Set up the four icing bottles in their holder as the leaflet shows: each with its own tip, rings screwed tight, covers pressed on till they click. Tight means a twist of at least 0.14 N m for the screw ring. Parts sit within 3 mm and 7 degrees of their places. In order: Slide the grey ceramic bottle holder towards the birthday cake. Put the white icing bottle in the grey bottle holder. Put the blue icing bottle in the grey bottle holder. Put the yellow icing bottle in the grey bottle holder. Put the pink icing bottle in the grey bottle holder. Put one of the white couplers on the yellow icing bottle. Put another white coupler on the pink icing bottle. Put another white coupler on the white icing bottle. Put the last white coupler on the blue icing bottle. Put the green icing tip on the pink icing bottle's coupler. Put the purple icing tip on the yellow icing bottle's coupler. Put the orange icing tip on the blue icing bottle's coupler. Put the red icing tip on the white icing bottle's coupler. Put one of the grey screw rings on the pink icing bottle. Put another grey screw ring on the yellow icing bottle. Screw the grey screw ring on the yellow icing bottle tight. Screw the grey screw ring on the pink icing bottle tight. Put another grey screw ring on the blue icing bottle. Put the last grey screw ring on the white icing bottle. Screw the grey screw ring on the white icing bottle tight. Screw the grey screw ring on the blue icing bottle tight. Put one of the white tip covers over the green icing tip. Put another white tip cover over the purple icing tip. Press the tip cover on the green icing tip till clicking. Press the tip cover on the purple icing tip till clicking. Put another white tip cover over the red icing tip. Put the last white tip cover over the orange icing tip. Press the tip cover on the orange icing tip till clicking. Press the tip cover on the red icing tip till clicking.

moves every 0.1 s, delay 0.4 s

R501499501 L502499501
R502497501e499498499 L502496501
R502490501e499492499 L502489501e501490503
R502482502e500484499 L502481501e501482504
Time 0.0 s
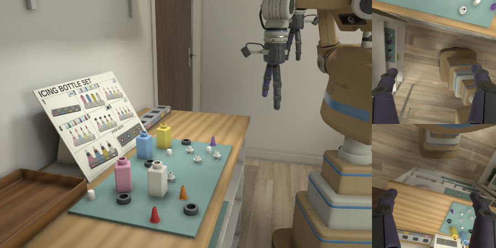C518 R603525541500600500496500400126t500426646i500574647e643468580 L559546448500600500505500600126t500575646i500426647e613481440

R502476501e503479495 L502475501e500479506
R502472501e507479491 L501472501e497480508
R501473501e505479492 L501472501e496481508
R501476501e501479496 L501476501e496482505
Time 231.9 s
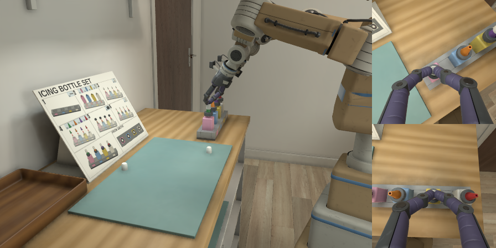C518 R536567579448584515528500596000t500494646i500507646e627495569 L524569536462583540572500569001t500507645i500489646e545492458

R503506499
R503508499t500507496i500488494
R503510500t500513493i500480489
R502511500t500515492i500478488
R503511500t500515493i500478489
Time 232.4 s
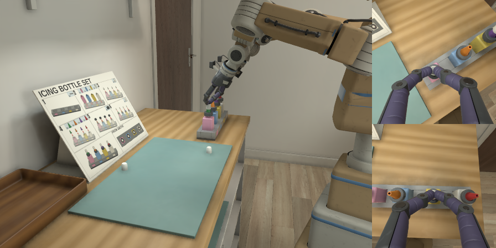C518 R536568579447583516528500596000t500494645i500507646e627495569 L524569536462583540573500569001t500507645i500489646e545492458

R503512500
hold
hold
R503505501i500479489 L502503499i500524488
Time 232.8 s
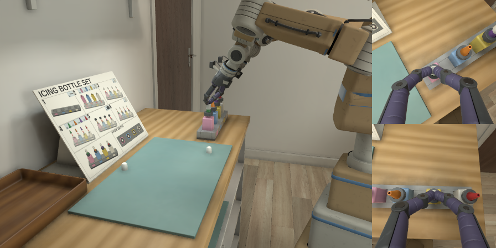C518 R536568579446583516528500596000t500495644i500505645e627496570 L524569536462583541573500569001t500507645i500489646e545493458

R503497500t500506497i500488494 L502497499t500494496i500516492
R504487499t500491500i500505499 L501487499t500507500i500499498
R508478495500498499500t500482501i500517501 L498479498500499500500t500517501i500487500
R521479485500494500500t500482502i500519502 L486478497500497500500t500518502i500482502
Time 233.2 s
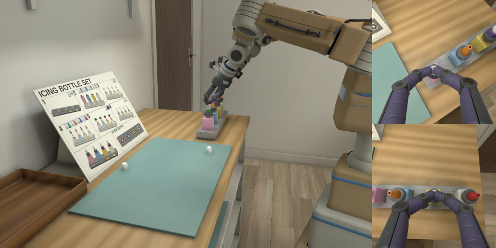C518 R536568579447583515528500596000t500495644i500506645e627496569 L524569536462584540573500569000t500507645i500490646e545492458

R532487476500490500500 L472485496500495500500
R537494474499488499500 L463493497500494500500i500494501
R538498473499487498500t500499500 L460498497499493500500t500501500
R537499472499487498500 L461499497499493500500
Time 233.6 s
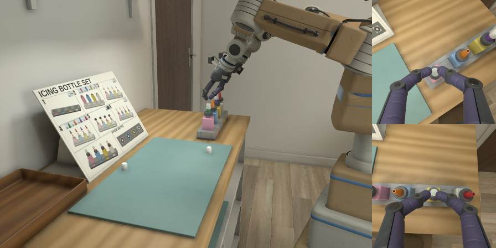C518 R540562576447584513524500597022t500479646i500518646e631489572 L521563536462584539571500570023t500521646i500482646e546489457

R536498473499487499500 L462499496500493500500
R531498476499489499500 L467499496500494500500
R524499482500492498500 L476499498500496501500
R514499489500495499500 L487499498
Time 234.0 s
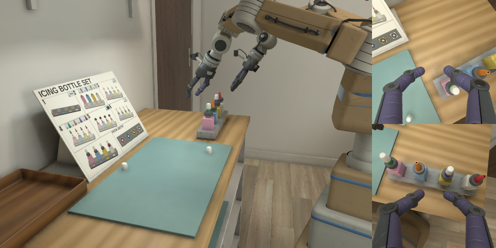C518 R555561564446584503506500600033t500475646i500524646e641483581 L503561535459585534564500577033t500525646i500476647e547491460

L497499498
hold
hold
hold
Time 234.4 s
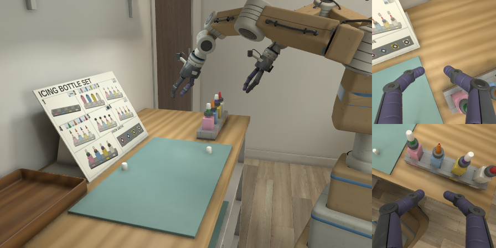C518 R565560556447585497494500600033t500475646i500525647e647481585 L492561534457585531559500581033t500525646i500476647e549495465

hold
hold
R500500499 L503499498
hold
hold
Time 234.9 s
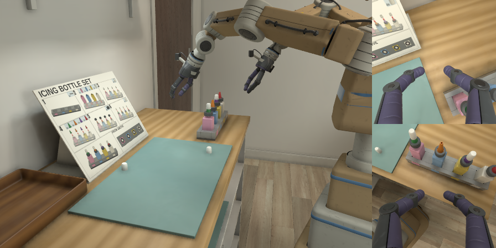C518 R565561556447585496493500600033t500475646i500525647e647481585 L492561534457585531559500581033t500525646i500476647e549495465

R501498499
hold
B500503501
B500512505
B500525510
B500537515
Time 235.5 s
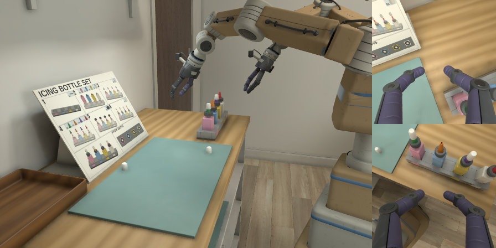C518 R565561556447585496493500600033t500475646i500525647e646481585 L492561534457585531559500581033t500525646i500476647e549495464

B501548520
B501556523
B500560525
B500562525
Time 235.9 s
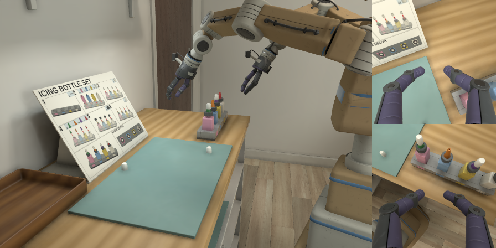C518 R557561546447585494491501600033t500475646i500525647e637481576 L485561522456585530557501582033t500525646i500476647e543495453

B500560525
B500554522
B500546519
B500535515
